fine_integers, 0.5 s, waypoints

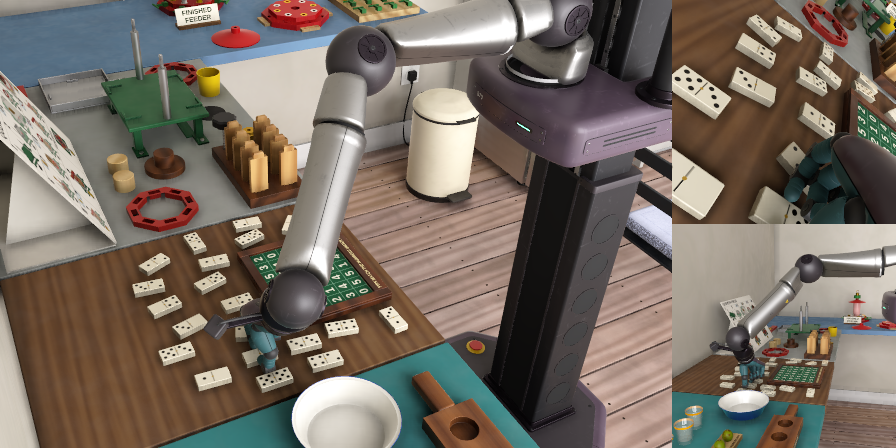R 614 98 3, 0 0 -100, -5 -100 0, 11, tips 18 28 106, 18 64 107, 6 44 72, -10 40 64, -21 39 58. Base. Camera 910 896 869, -38 -72 -58, -89 45 3
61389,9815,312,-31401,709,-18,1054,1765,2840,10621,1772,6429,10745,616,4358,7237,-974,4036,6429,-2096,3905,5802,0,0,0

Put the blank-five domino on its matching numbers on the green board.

60343,9431,3308,-31417,-672,12,0,1765,3440,10421,1872,5729,10545,618,4362,6655,-960,4004,5858,-2054,3911,5356,-7,6,0
